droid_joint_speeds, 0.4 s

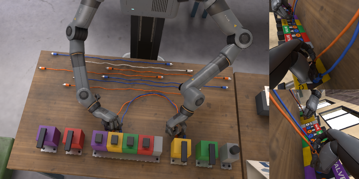R joints 23 32 -31 67 -54 33 52, 665 -109 42, 67 29 -69, 12 87 49, 0, tips 15 34 108, 25 56 109, 6 45 63, -14 43 56. L joints 37 57 -60 99 34 -30 -31, 659 193 41, 67 27 -69, -21 96 17, 0, tips 15 -35 107, 25 -57 109, 6 -45 64, -14 -43 57. Torso joints 709. Base. Camera 992 -4 1234, -43 -2 -90, -10 99 2

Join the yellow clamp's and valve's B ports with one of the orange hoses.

[0.02, -0.16, 0.11, -0.19, 0.15, 0.09, -0.16, 1.00, 0.000, 0.000, 0.000, 0.000, 0.000, 0.000, 0.000, 0.000, 0.000, 0.000, 0.000, 0.000, 0.12, -0.06, -0.09, -0.09, 0.00, -0.11, -0.11, 1.00, 0.000, 0.000, 0.000, 0.000, 0.000, 0.000, 0.000, 0.000, 0.000, 0.000, 0.000, 0.000, 0.000, 0.000, 0.000, 0.000]
